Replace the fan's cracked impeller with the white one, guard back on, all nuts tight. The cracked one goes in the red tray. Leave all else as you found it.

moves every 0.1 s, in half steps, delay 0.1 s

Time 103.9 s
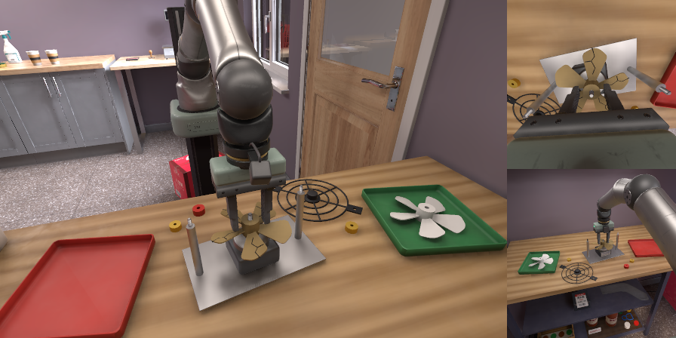C530 R496580345500600500405500470046e474493428

R500498500500500500460
R500498500500500500460
R500500500500500500469
hold
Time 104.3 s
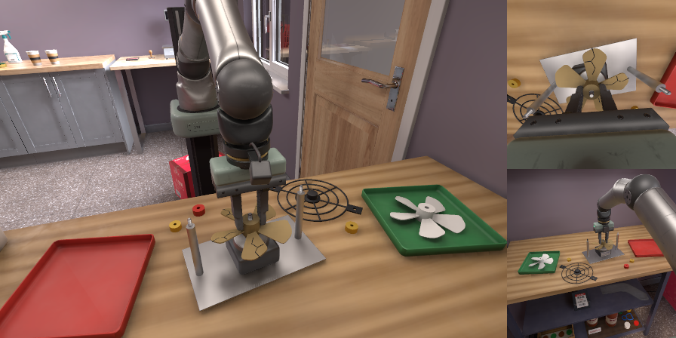C530 R496580345500600500405500470030e474493428

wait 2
R500482500
R499460498
R499434498
R496418500500502500500
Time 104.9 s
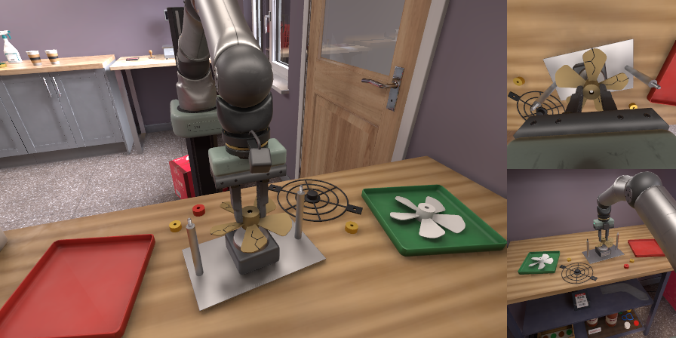C530 R496574345500600500405500470030e474491429

R479416496500506500500
R460428492500508500500
R433456487500510500500
R412482483500512500500
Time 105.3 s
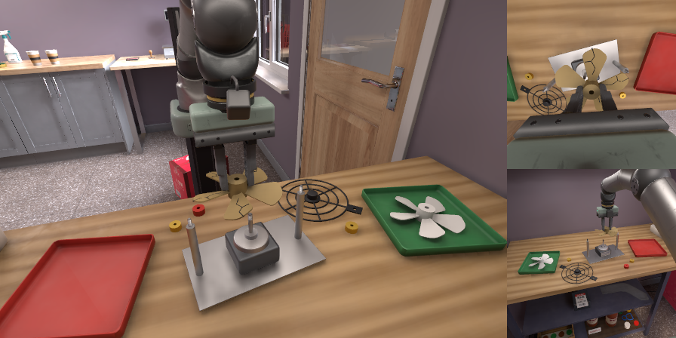C530 R489557343500600499403500474030e471486431

R402498483502514499500
R401504481502516499500
R401508481500516500500
R401508481499516503500
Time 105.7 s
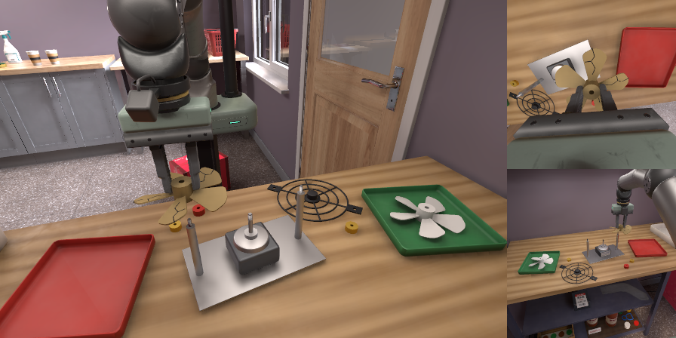C530 R465557339500600500401501487030e459486428

R401508481499518503500
R404508481500518500500
R404514481500516500500
R405522483500514500500
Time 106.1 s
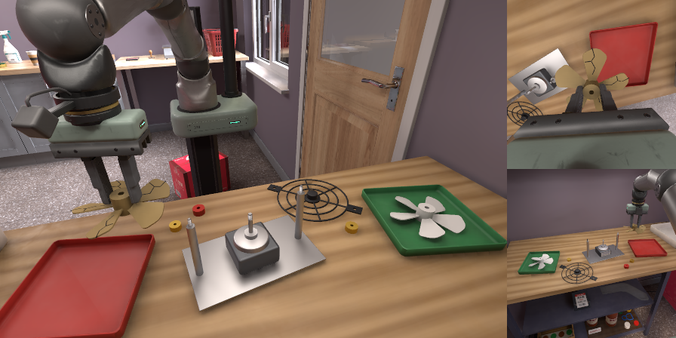C530 R446559335500600500400500499030e451489425

R410534483500514500500
R418548485500514500500
R435564486498512501500
R453568492498510501500
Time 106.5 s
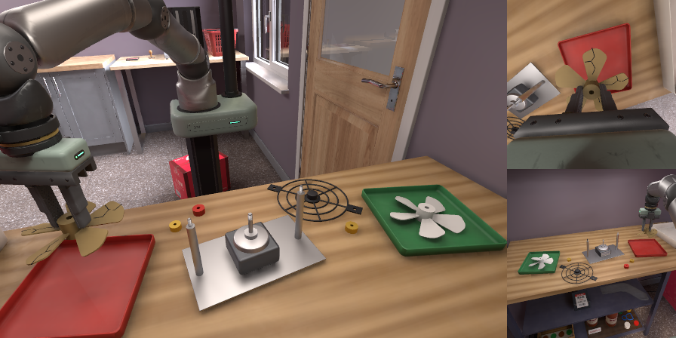C530 R427568331500600501400500509030e441498420

R472562496
R486554497
R496536498
R499522498
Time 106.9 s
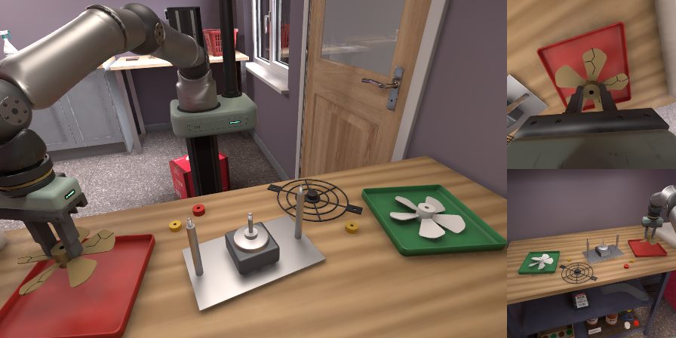C530 R421581330500600500401500513030e437505418

R500508500
hold
hold
R503518501
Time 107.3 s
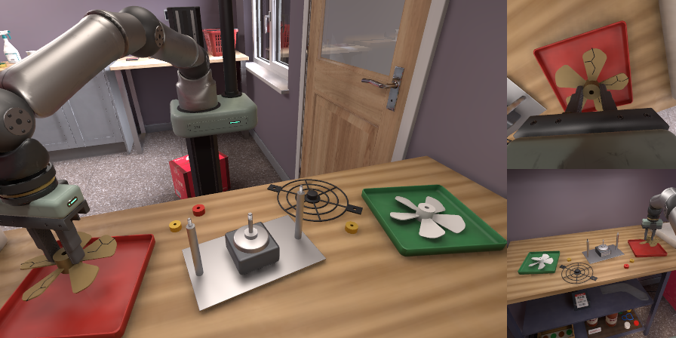C530 R421583330500600500401500513030e437507418

R506536499
R506548499
R503548501
R500536500
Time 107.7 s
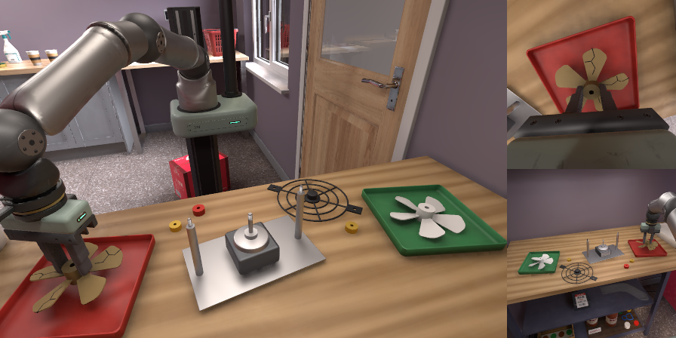C530 R422591330500600500401500513030e438510417

R500522500
R500510500
hold
hold
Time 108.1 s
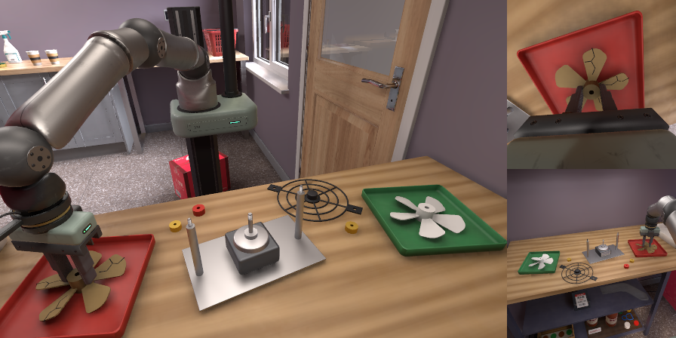C530 R422595330500600500401500513030e438512416

R500500500500500500515
hold
hold
hold
R500490500
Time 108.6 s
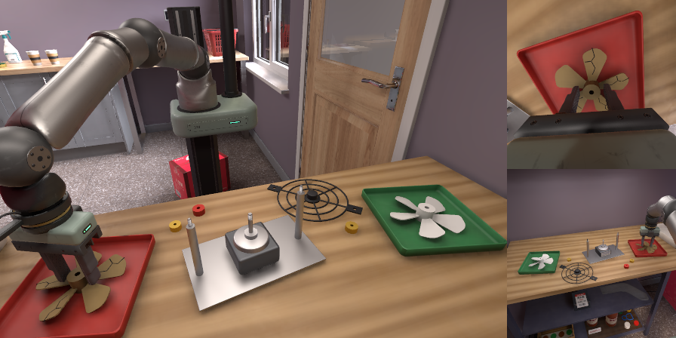C530 R422595330500600500401500513045e438512416

R500470500
R503444501500496500500
R511418503497492499500
R529406506496490500500
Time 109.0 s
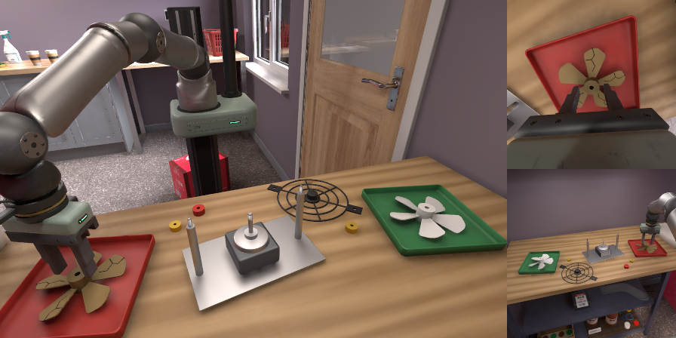C530 R423589330500600500401500511045e438509417

R548408510496488500500
R567424513496488500500
R580440516496488500500
R594456520493486500500e557440531
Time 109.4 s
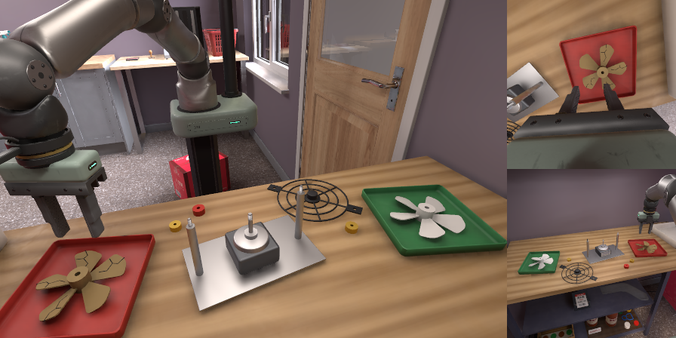C530 R432569332500600496400500503045e443493423

R602470522493484500500e555446532
R602482522493484500500e549458531
R602492522494484499500e546468528
R605498522494484499500
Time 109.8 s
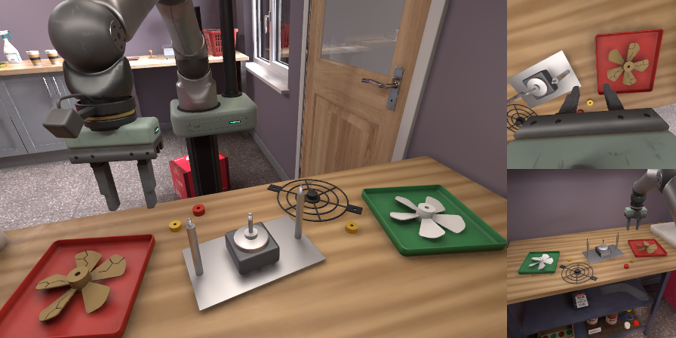C530 R454562337501600490400500491045e455481430

R607500521493482500500
R607500521493482500500
R605500522492482498500
R605500522493482497500
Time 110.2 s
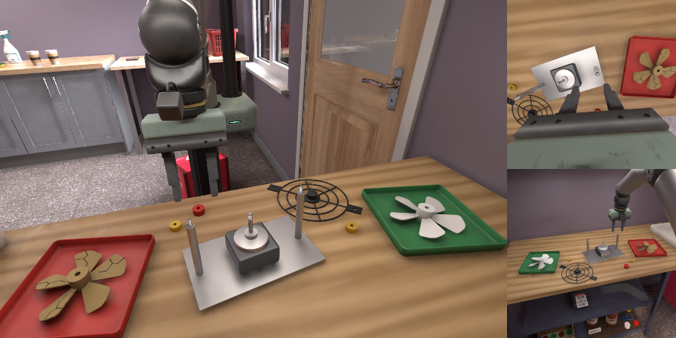C530 R478562342503599486402499478045e465476436

R605500522493482497500
R607500521493482497500
R605498522493482497500
R605500522493482497500
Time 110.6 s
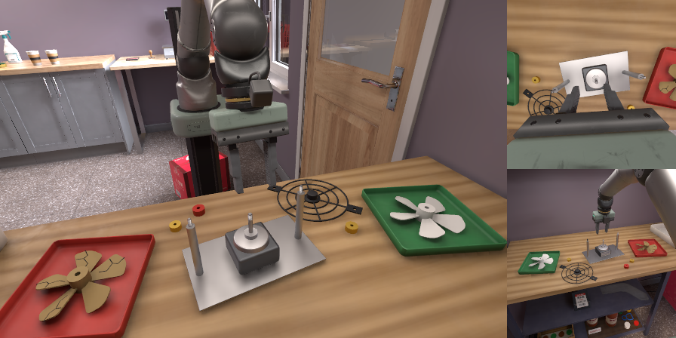C530 R504562348508598481407500463045e475475441

R605500522492482495500
R606500524492482495500
R607500521492484495500
R608500523493484497500
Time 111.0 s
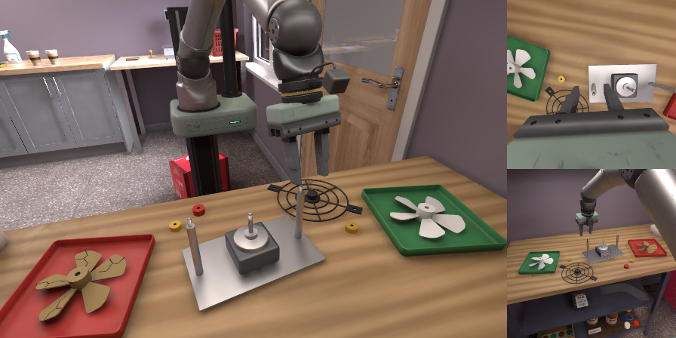C530 R528562353514596477413500451045e483476444

R605500522493484497500
R605500522492484495500
R606502524495484496500
R608502523495486496500
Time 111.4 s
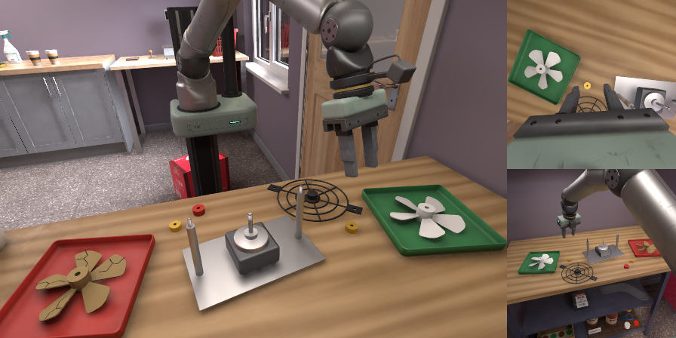C530 R549562357518595474419500442045e490480445

R605506522495486496500
R603514523495486496500
R601528523497488495500
R590546520497490495500
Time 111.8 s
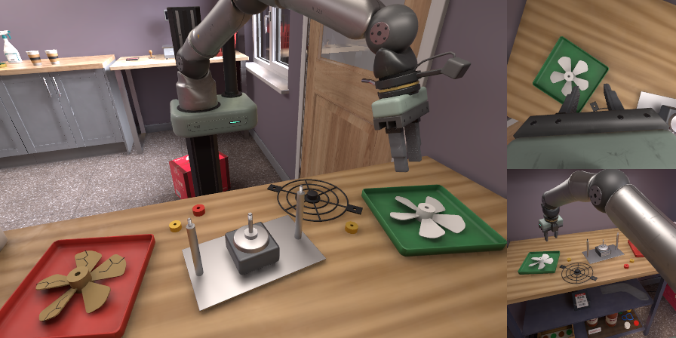C530 R572563363524593473426500433045e501490446

R572564514496492498500
R548568510496494498500
R528566507499498498500
R511548503
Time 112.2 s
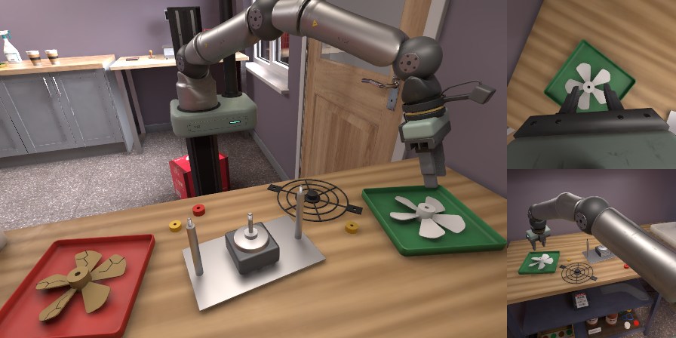C530 R588576366527592473430500428045e509504445

R504534500
R500518500
hold
R500500500
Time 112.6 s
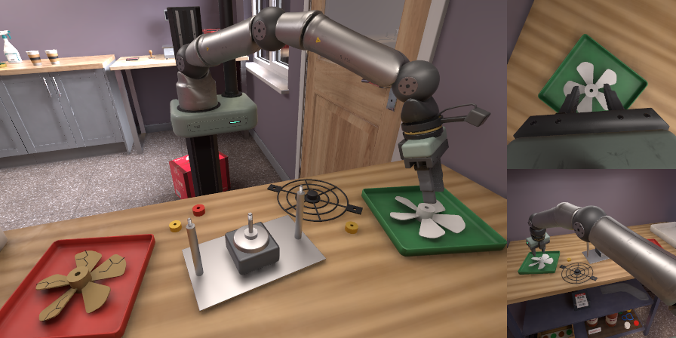C530 R590584367528592473430500429045e511509444

hold
hold
hold
R499514503
R500530504
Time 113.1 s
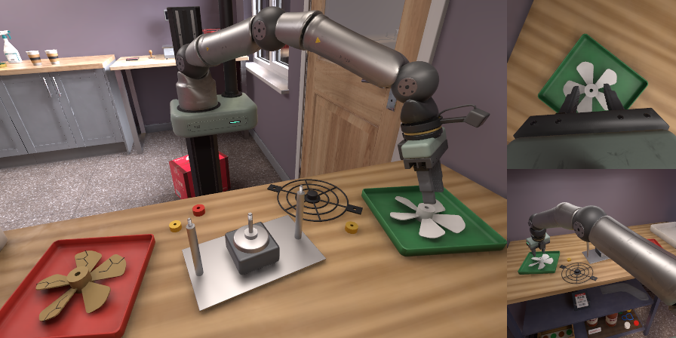C530 R590585367528592473430500429045e511509444

R500538504
R499538503
R498530501
R500518500
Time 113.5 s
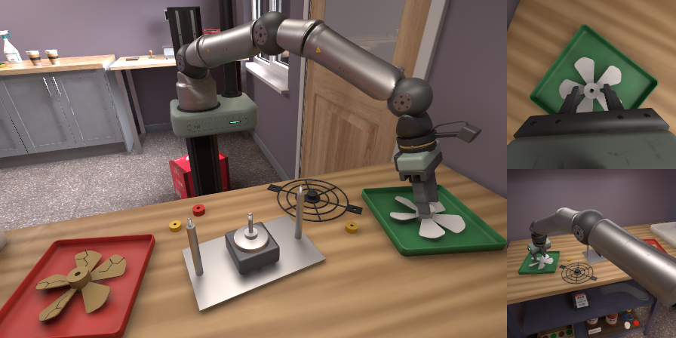C530 R590593368528592473430500429045e512512444

R500506500
R500502500
hold
R500500500500500500460
R500500500500500500460
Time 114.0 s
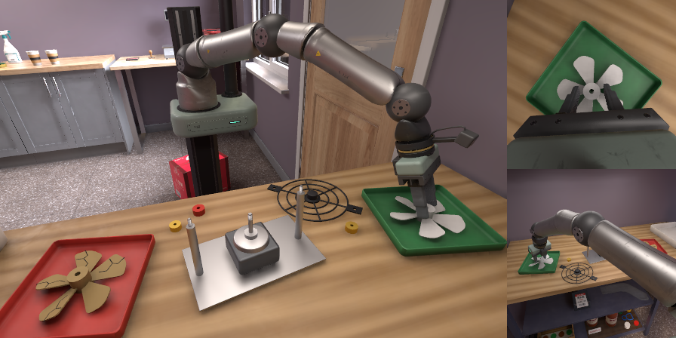C530 R590594368528592473430500429045e512513444

R500500500500500500460
hold
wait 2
R500480500
R499458498
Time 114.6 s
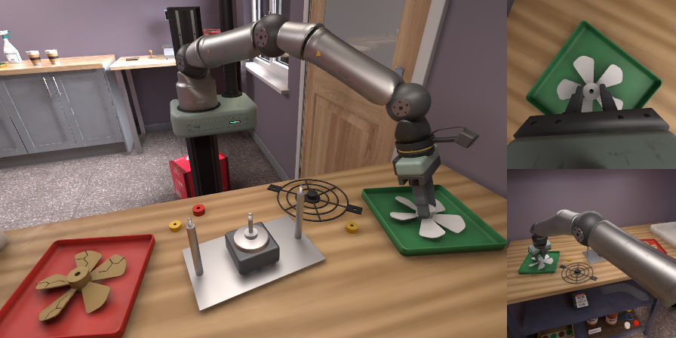C530 R590594368528592473430500429031e512513444

R493430497500504500500
R483414496500506500500
R465408493500508500500
R445416487500512500500
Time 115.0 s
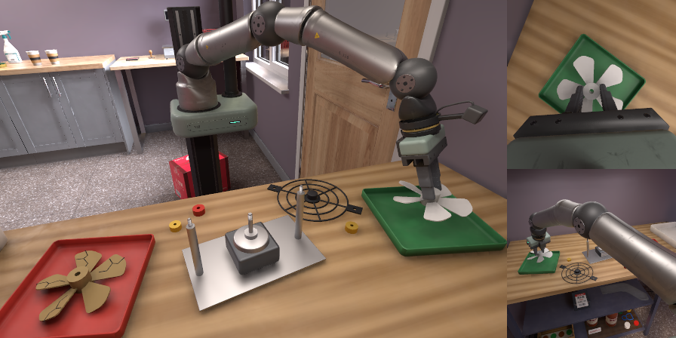C530 R588580367527592472428500430031e510504445

R427430481500514500500
R416442479501514502500
R408456477501514502500
R403468475500514500500
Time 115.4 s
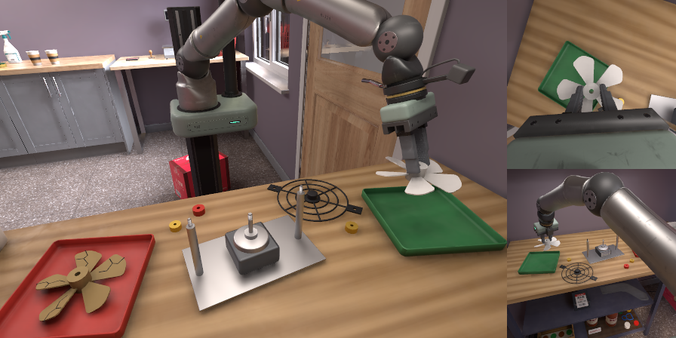C530 R573564363524592469422500438031e501488447

R398474476500514500500
R398478476500516500500
R401480476500516500500
R400478475501516502500
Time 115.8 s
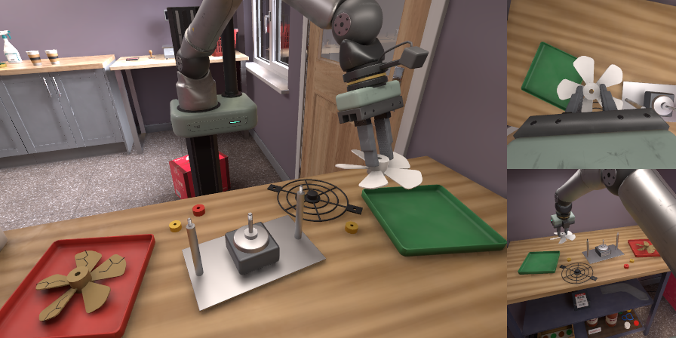C530 R551558358521592467415500447031e490476449

R400478475501514502500
R400480475500514500500e463474504
R398480476500514500500e464476506
R398480476500514500500
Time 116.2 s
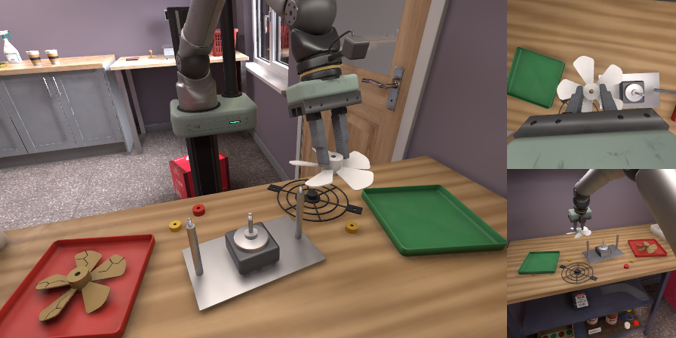C530 R529553352517592465410500457031e481469449

R398490476500514500500
R401504476501512502500
R415530480501510502500
R433550483500508500500
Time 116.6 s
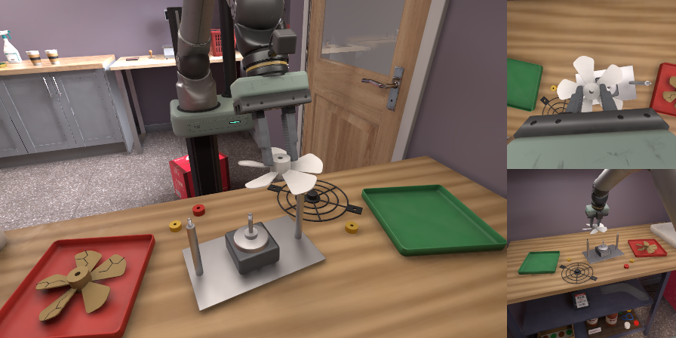C530 R506552347513592464406500466031e472466449

R459558490500506500500
R481554495
R494540499
R499524498
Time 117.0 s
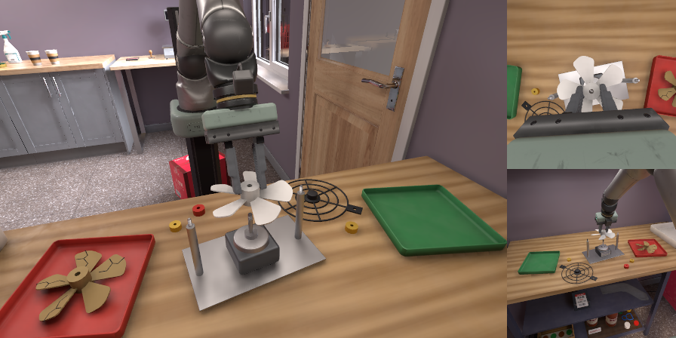C530 R496563344511592463404500470031e470469444

R500512500
hold
hold
hold
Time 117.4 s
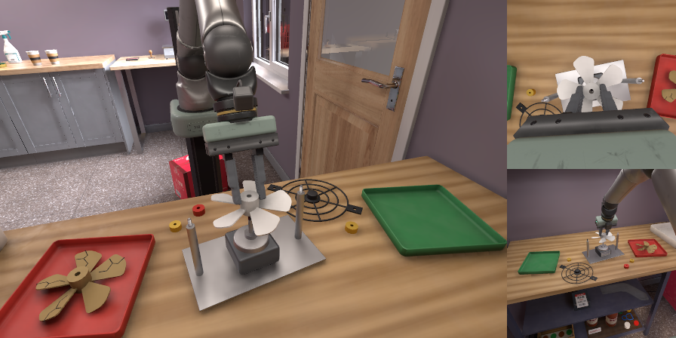C530 R496567344511592463404500470031e470470443

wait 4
R501502502
R501506502
R500506500
R500506500
R500508500
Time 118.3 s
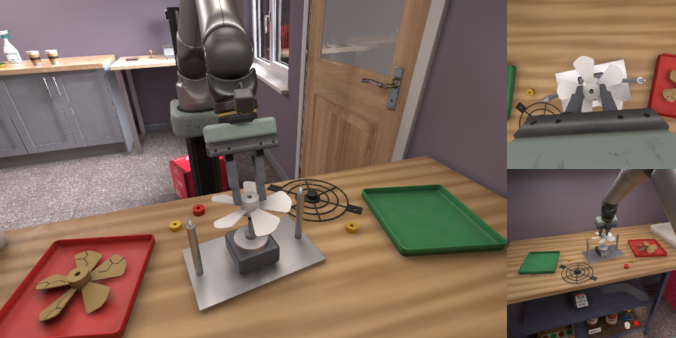C530 R496568344511592463404500470031e470470443

R500512500
R500512500
R498512501
R498512501
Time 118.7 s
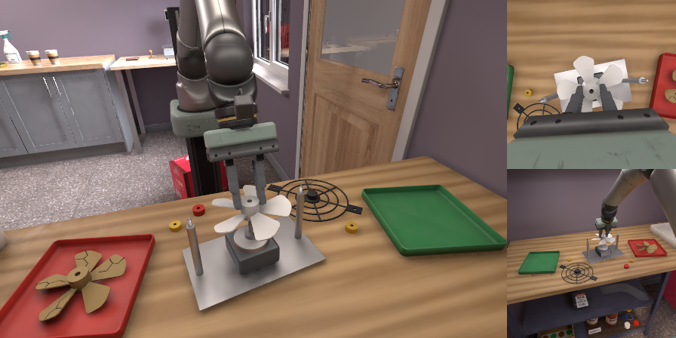C530 R496570344511592463404500470031e470471442

R500510500
R500510500
R500510500
R500510500
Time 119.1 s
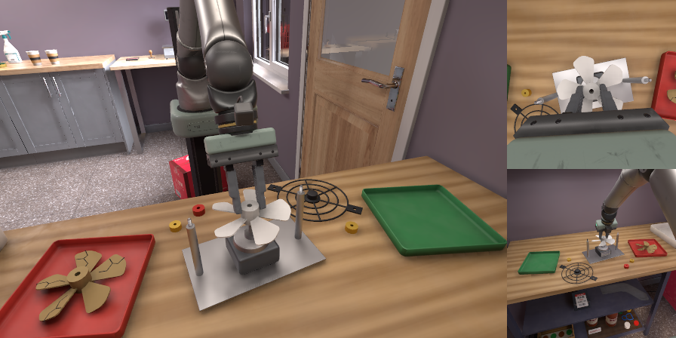C530 R496572344511592463404500470031e470472441

R500510500
R500512500
R500512500
R500510500
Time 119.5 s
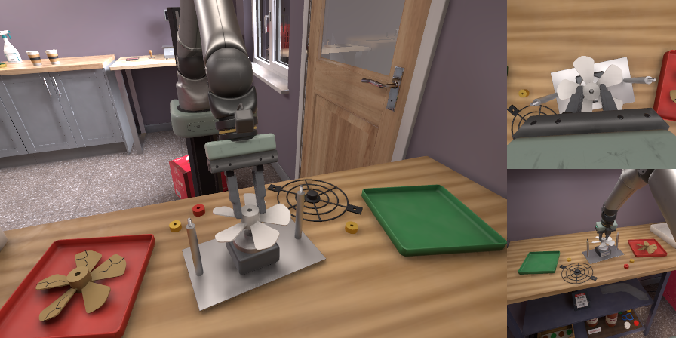C530 R496575344511592463404500470031e470473441

R500510500
R500512500
R500512500
R500510500
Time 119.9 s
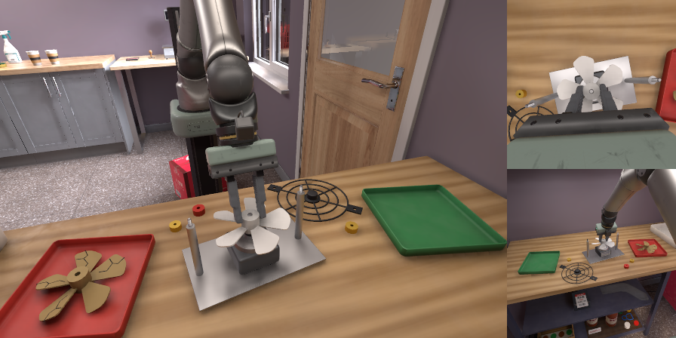C530 R496577344511592463404500470031e471474440

R500510500
hold
hold
hold
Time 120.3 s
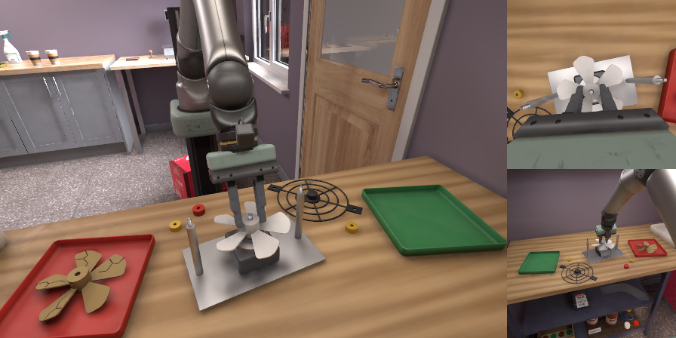C530 R496579344511592463404500470031e471475439

R500500500500500500515
hold
hold
hold
R500490500
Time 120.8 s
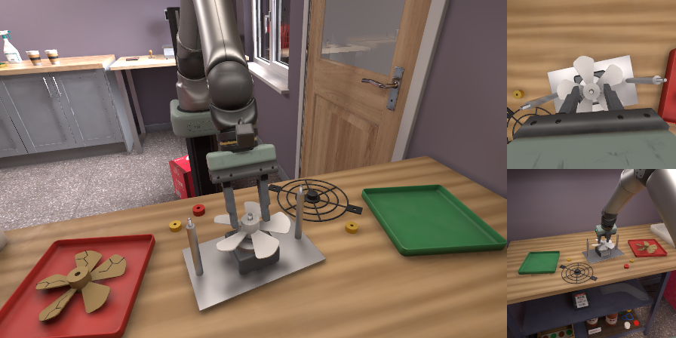C530 R496579344511592463404500470046e471475439

R501470502
R495448508503496501500
R487434517509492504500
R469440533515488505500
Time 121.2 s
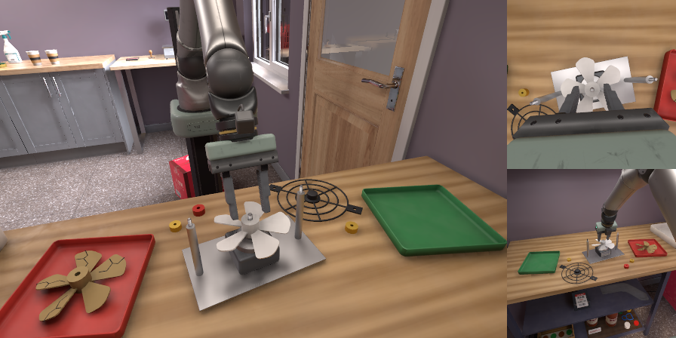C530 R496573345512593464405500469046e470472441

R452466555518484506500
R439498568519482507497
R436524575520480509500
R434540576522480510500
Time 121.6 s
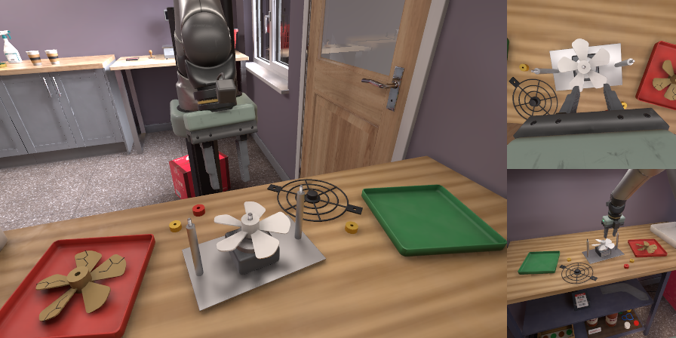C530 R486565356510597477409500459043e462465447

R431546575522480512500
R436554568519482512500
R446560561518484510500
R458562547514488508500
